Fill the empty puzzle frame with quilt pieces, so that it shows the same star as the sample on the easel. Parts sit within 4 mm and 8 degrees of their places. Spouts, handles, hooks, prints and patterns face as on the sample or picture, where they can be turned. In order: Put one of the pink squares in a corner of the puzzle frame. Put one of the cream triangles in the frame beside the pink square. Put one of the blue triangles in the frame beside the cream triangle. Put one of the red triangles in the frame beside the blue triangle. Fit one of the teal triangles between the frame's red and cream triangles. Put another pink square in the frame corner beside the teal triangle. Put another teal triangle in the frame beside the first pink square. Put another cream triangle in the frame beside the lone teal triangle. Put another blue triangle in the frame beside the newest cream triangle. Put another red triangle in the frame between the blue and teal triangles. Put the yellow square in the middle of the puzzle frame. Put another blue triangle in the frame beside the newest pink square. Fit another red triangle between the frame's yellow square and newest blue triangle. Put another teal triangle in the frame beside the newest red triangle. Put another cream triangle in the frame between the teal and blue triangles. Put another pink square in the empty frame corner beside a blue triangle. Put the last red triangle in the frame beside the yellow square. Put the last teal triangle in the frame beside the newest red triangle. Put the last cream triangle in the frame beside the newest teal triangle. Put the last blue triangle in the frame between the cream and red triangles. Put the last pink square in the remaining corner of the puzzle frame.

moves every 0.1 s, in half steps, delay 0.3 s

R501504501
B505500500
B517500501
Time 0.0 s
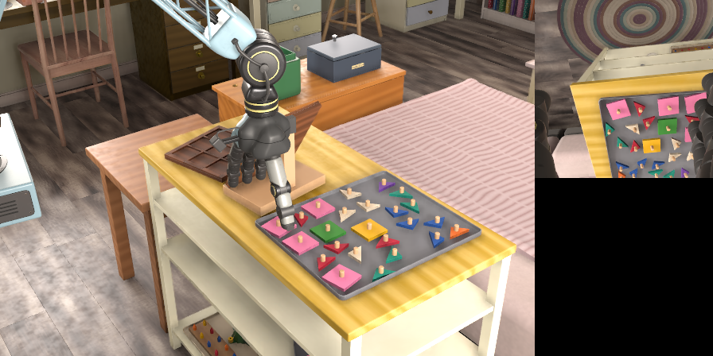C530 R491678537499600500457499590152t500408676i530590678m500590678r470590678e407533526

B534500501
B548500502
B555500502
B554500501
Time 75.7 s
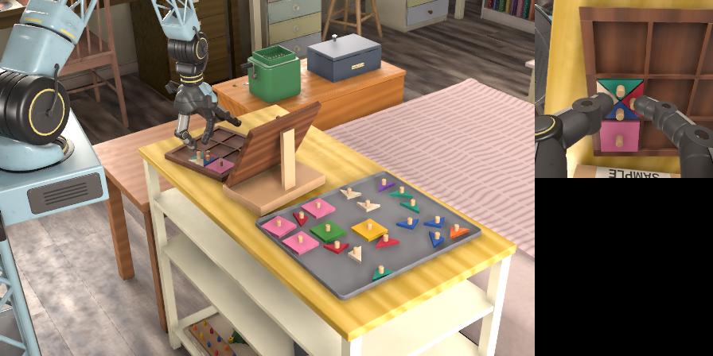C530 R442726690500600501567499574021t500477676i530626656m500521678r470626656e421554645

R615476499500512500500
R617482499500518500500
R619486501500522500500
R619492501500526500500
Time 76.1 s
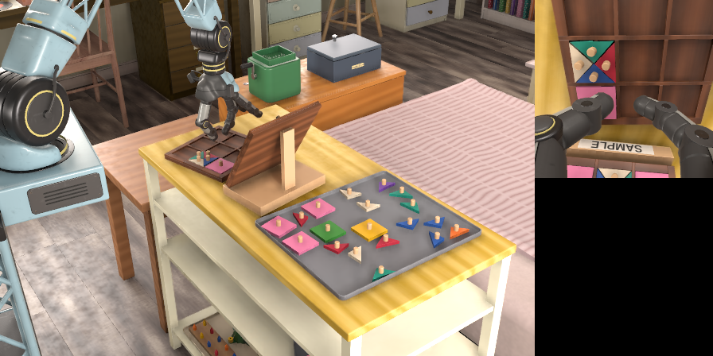C530 R459719690500600500570500572021t500477676i530626656m500521678r470626656e427552639

R620498502500528500500
R619502501500532500500
R620506499500532497500
R620510497500534497500e530534507
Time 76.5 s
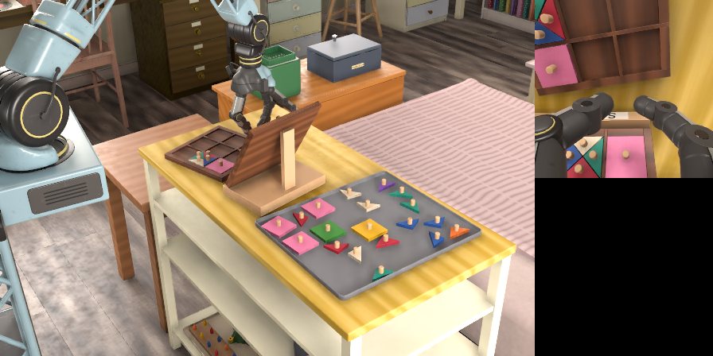C530 R483716690499600500580501559021t500477676i530626656m500521678r470626656e437556636

R617514494501534499500e534538505
R617516485501534499500
R618516475501534499500
R613514464501534499500
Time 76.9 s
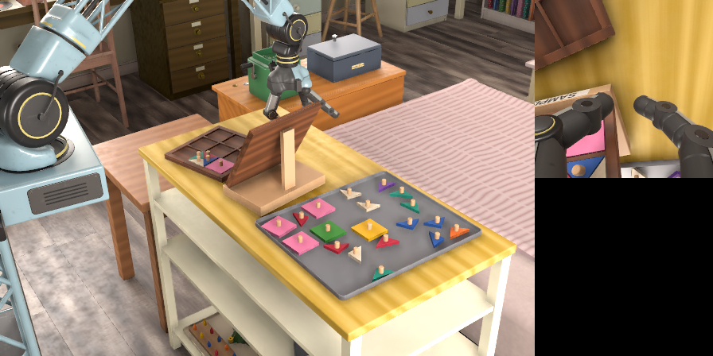C530 R508717690500600500592501538021t500477676i530626656m500521678r470626656e447565638

R607514450500534500500
R594510432500532500500
R581510417501532499500
R561506403501532499500
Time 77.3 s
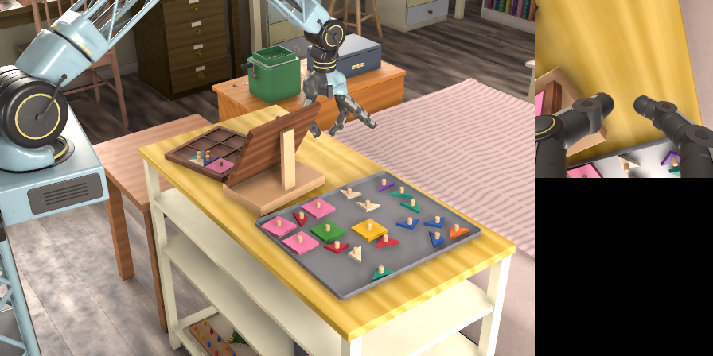C530 R531719684499600500599501515021t500477676i530626656m500521678r470626656e457576637

R539506393500532497500
R514506388499530499500
R490506387500528500500
R468508392500524500500
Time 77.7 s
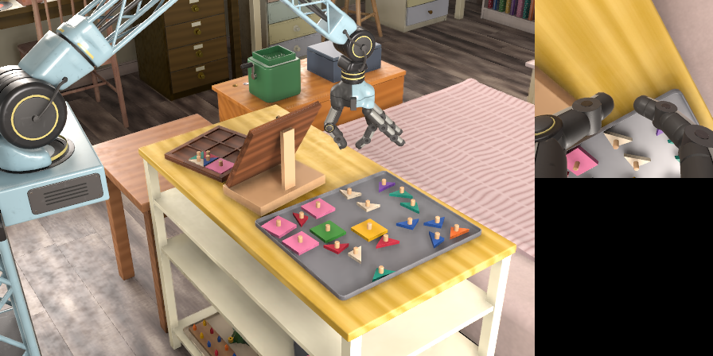C530 R546720666499600500600501491021t500477676i530626656m500521678r470626656e465580630

R449512398500520500500
R433516411499514501500
R425520422499510501500
R425522436
